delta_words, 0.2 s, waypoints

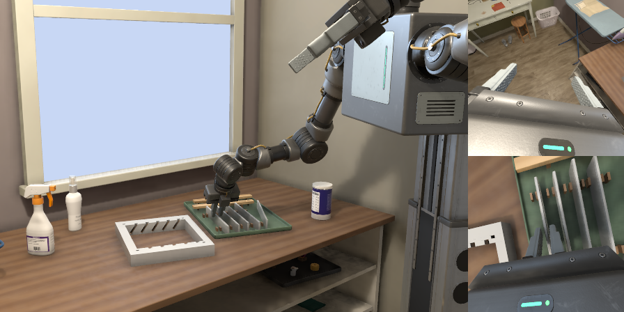R -52 582 1786, -18 86 48, 94 0 35, 16. L 108 21 807, -76 61 -23, -11 23 97, 110. Base. Camera 630, 0 21 98, 100 -1 0

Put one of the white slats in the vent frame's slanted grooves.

R left 1 down 5 away 3 L right 0 B500500500
